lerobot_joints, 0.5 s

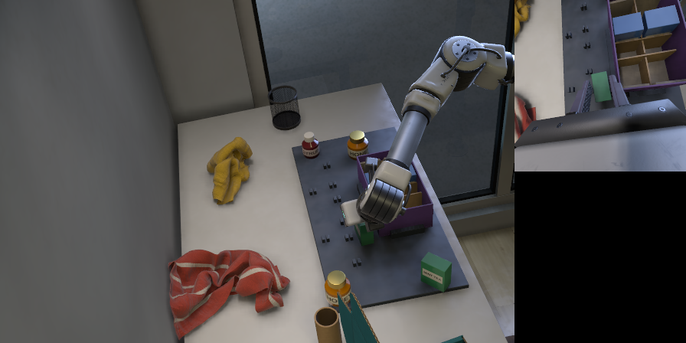R joints 34 107 -111 77 -93 106 140, 812 -128 88, -16 -63 -76, -97 24 1, 33. Torso joints 562. Base. Camera 1277 730 1094, -21 -73 -65, -90 41 -16
{"j1.pos": 34.5, "j2.pos": 107.4, "j3.pos": -110.6, "j4.pos": 77.0, "j5.pos": -93.2, "j6.pos": 106.5, "j7.pos": 139.6, "grip.pos": 30, "t1.pos": 562.2, "forward.pos": 0.0, "left.pos": 0.0, "turn_left.pos": 0.0}

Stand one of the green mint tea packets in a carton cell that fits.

{"j1.pos": 34.6, "j2.pos": 107.5, "j3.pos": -110.5, "j4.pos": 77.1, "j5.pos": -93.1, "j6.pos": 106.4, "j7.pos": 139.6, "grip.pos": 25, "t1.pos": 562.3, "forward.pos": 0.2, "left.pos": -0.1, "turn_left.pos": 0.0}
